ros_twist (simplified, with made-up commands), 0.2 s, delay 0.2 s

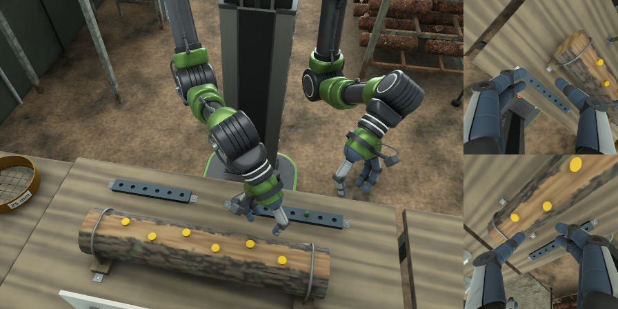R 598 136 218, 8 8 -99, -53 -84 -11, 48, tips 0 -34 146, 12 31 147, -12 31 147. L 477 328 234, 34 3 -94, 61 -77 19, 46, tips 0 32 145, 12 -31 147, -12 -31 147. Base. Camera 993 159 945, -61 -15 -78, -21 98 -2

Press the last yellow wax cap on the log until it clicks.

right_twist: {linear: {x: -0.173, y: -0.158, z: 0.019}, angular: {x: 0.24, y: -0.20, z: -0.16}}
right_gripper: {position: 0.047}
right_thumb: {thumb_x: 0.000, thumb_y: 0.000, thumb_z: 0.000}
right_index: {index_x: 0.000, index_y: 0.000, index_z: 0.000}
right_middle: {middle_x: 0.000, middle_y: 0.000, middle_z: 0.000}
left_twist: {linear: {x: 0.003, y: -0.001, z: -0.001}, angular: {x: 0.00, y: 0.00, z: 0.00}}
left_gripper: {position: 0.046}
left_thumb: {thumb_x: 0.000, thumb_y: 0.000, thumb_z: 0.000}
left_index: {index_x: 0.000, index_y: 0.000, index_z: 0.000}
left_middle: {middle_x: 0.000, middle_y: 0.000, middle_z: 0.000}
cmd_vel: {linear: {x: 0.000, y: 0.000}, angular: {z: 0.00}}
